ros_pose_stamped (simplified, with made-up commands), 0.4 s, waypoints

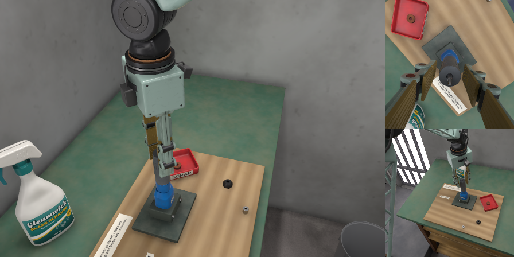R 796 -18 227, 0 0 -100, -72 69 0, 54. Camera 555 454 727, 25 -74 -62, -95 -32 0
pose: {position: {x: 0.7963, y: -0.0175, z: 0.2269}, orientation: {x: 0.392, y: -0.920, z: 0.000, w: 0.002}}
gripper: {position: 0.0544}

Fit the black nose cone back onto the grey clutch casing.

pose: {position: {x: 0.7851, y: -0.0306, z: 0.2953}, orientation: {x: 0.611, y: -0.792, z: 0.001, w: 0.000}}
gripper: {position: 0.0474}
